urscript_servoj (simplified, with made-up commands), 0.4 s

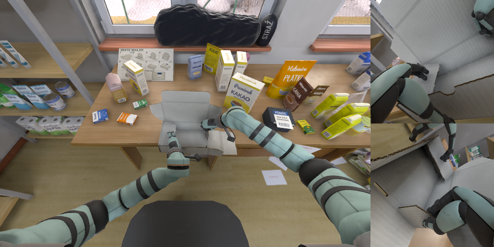R joints 39 36 -42 90 76 -60 -30, 512 -109 813, 31 -5 -95, 18 98 0, 0, tips 11 30 104, 18 38 104, 3 41 103. L joints 20 12 -54 105 -3 -104 118, 425 44 811, 37 -4 -93, -86 -40 -32, 81, tips 12 9 102, 18 -100 97, 4 -95 102. Torso joints 277. Base. Head 0 48. Camera 113 0 1396, 60 0 -80, 0 -100 0
right: servoj([0.6724, 0.6331, -0.7408, 1.5644, 1.3218, -1.0467, -0.5199])
right: rq_move(255)
right: set_thumb([0.011, 0.030, 0.104])
right: set_index([0.018, 0.038, 0.104])
right: set_middle([0.003, 0.041, 0.103])
left: servoj([0.3418, 0.2088, -0.9392, 1.8292, -0.0568, -1.8170, 2.0588])
left: rq_move(0)
left: set_thumb([0.012, 0.009, 0.102])
left: set_index([0.018, -0.100, 0.097])
left: set_middle([0.004, -0.095, 0.102])
set_torso([0.277])
set_base([0.000, 0.000, 0.0000])
set_head([0.0023, 0.8391])

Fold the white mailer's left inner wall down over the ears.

right: servoj([0.6736, 0.6244, -0.7444, 1.5348, 1.3347, -1.0411, -0.5400])
right: set_thumb([0.019, 0.066, 0.083])
right: set_index([0.013, 0.015, 0.088])
right: set_middle([0.004, 0.031, 0.098])
left: servoj([0.3602, 0.2650, -0.9162, 1.8834, 0.0787, -1.7898, 1.9842])
left: set_thumb([0.012, 0.003, 0.104])
left: set_index([0.018, -0.096, 0.099])
left: set_middle([0.004, -0.092, 0.103])
set_base([0.000, 0.000, 0.0003])
